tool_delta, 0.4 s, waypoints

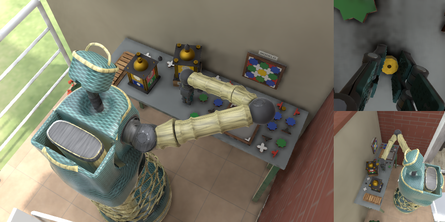R 20 1653 1016, 0 100 0, -50 0 -86, 20. Base. Camera 1678, -5 87 49, 100 6 0

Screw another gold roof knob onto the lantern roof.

R500499358500500500491
